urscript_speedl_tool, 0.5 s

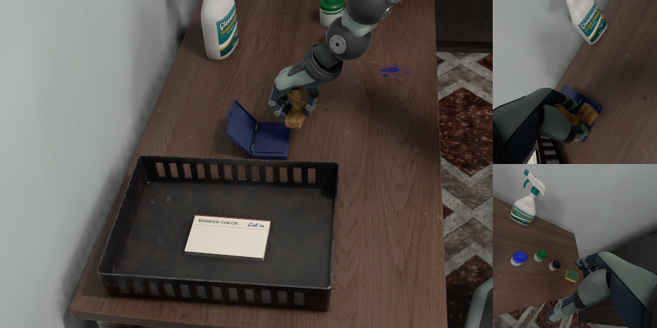R 295 513 1220, 0 100 0, -57 0 82, 81, tips 13 -10 103, 18 89 104, 3 90 105, -11 90 102. L 27 774 944, 0 100 0, 92 -1 -40, 23, tips 13 -21 104, 17 -57 105, 3 -56 105, -11 -56 102. Camera 1607, -6 69 72, 100 8 0

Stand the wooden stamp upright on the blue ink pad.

speedl(in_tool([0.001, 0.001, 0.000, 0.00, 0.00, 0.00]), a=5) # right
rq_move(0) # right
set_thumb([0.000, 0.000, 0.000]) # right
set_index([0.000, 0.000, 0.000]) # right
set_middle([0.000, 0.000, 0.000]) # right
set_ring([0.000, 0.000, 0.000]) # right
speedl(in_tool([-0.025, -0.067, 0.022, 0.01, 0.00, -0.37]), a=5) # left
rq_move(228) # left
set_thumb([0.000, 0.000, 0.000]) # left
set_index([0.000, 0.000, 0.000]) # left
set_middle([0.000, 0.000, 0.000]) # left
set_ring([0.000, 0.000, 0.000]) # left
